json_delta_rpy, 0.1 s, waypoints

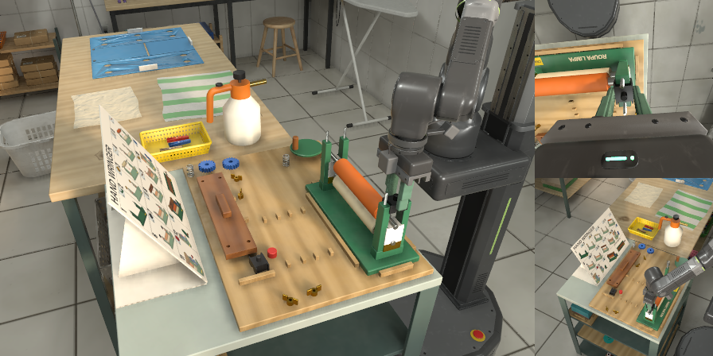R 419 297 184, 0 0 -100, -3 100 0, 31. Base. Camera 873 911 741, -24 -79 -57, -95 30 -2

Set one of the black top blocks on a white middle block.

{"arm": {"position": {"x": 0.1, "y": -0.1, "z": -33.9}, "grip": 0.00}, "base": {"forward": 0.3, "left": -0.3, "turn_left": 0.0}}
